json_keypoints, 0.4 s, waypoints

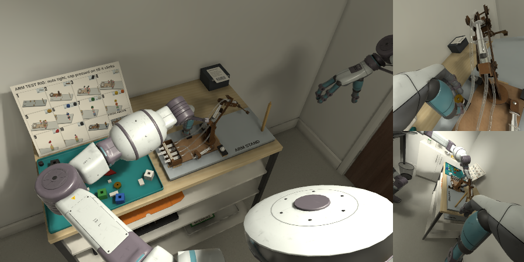R 805 -450 222, 0 1 -100, 9 100 1, 119, tips 21 -14 152, 30 130 154, 6 130 155. L 820 163 62, 0 0 -100, -99 16 0, 24, tips 20 -35 153, 34 -79 154, 9 -80 154. Base. Camera -36 240 1015, 66 -9 -75, -10 -99 4
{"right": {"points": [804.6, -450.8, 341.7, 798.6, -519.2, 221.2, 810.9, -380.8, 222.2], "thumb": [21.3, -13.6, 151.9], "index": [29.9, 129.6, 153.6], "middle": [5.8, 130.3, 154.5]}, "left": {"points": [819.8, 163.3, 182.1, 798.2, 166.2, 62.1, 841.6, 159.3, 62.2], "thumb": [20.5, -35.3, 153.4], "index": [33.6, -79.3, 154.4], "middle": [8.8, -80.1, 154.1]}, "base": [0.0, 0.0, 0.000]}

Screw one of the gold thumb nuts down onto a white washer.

{"right": {"points": [804.4, -450.1, 342.2, 798.4, -518.6, 221.8, 810.8, -380.1, 222.7], "thumb": [21.2, -13.5, 151.9], "index": [30.0, 129.5, 153.6], "middle": [5.7, 130.2, 154.5]}, "left": {"points": [820.2, 162.6, 182.1, 811.6, 170.0, 62.1, 827.8, 156.0, 62.0], "thumb": [23.6, -59.8, 145.3], "index": [32.2, -68.6, 151.0], "middle": [8.7, -70.0, 149.9]}, "base": [-0.1, 0.1, 0.000]}
